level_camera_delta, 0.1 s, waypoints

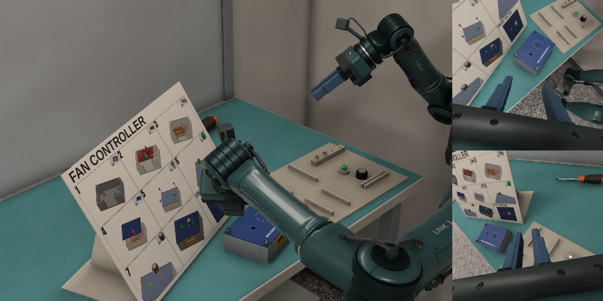R 186 707 1495, -78 62 -11, 0 18 98, 16. L 10 735 1103, 8 77 63, 99 0 -12, 50. Base. Camera 1783, -1 49 87, 100 2 0

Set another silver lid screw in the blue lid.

R545592559513494492500 L500501500500499500500 B500500500
